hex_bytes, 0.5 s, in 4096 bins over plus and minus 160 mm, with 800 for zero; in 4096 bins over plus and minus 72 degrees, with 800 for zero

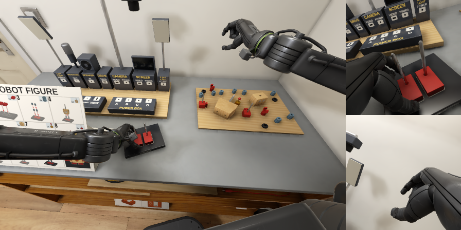R 174 179 499, -41 61 67, -5 -75 66, 19, tips 13 18 105, 13 61 105, 5 37 63, -8 33 55, -18 33 50. L -145 473 299, 38 92 14, 32 1 -95, 39, tips 12 -4 104, 13 -72 105, 5 -38 53, -9 -36 47, -18 -35 43. Base. Head -12 48. Camera 1345, 0 74 67, 100 0 0

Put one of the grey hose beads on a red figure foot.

26761E8DD89B7129F6C598008008008008008008008008008008008008008008008D48743038008008008BE80F7E880280080080080080985F80E8108507F880C841800800800800800
